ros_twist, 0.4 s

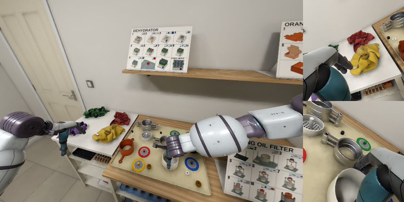R 560 3 58, -9 1 -100, 99 -9 -9, 97, tips 22 -1 154, 33 117 155, 9 116 154. L 418 551 212, 0 0 -100, -98 -18 0, 119, tips 21 14 152, 30 -130 154, 6 -130 154. Base. Camera 135 22 684, 86 22 -47, 25 -97 0

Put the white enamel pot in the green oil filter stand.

right_twist: {linear: {x: 0.014, y: -0.015, z: 0.055}, angular: {x: 0.00, y: 0.00, z: 0.00}}
right_gripper: {position: 0.081}
right_thumb: {thumb_x: 0.000, thumb_y: 0.011, thumb_z: -0.001}
right_index: {index_x: -0.001, index_y: -0.009, index_z: 0.001}
right_middle: {middle_x: 0.000, middle_y: -0.011, middle_z: -0.001}
left_twist: {linear: {x: 0.000, y: 0.000, z: 0.000}, angular: {x: 0.00, y: 0.00, z: 0.00}}
left_gripper: {position: 0.119}
left_thumb: {thumb_x: 0.000, thumb_y: 0.000, thumb_z: 0.000}
left_index: {index_x: 0.000, index_y: 0.000, index_z: 0.000}
left_middle: {middle_x: 0.000, middle_y: 0.000, middle_z: 0.000}
cmd_vel: {linear: {x: 0.000, y: 0.000}, angular: {z: 0.000}}
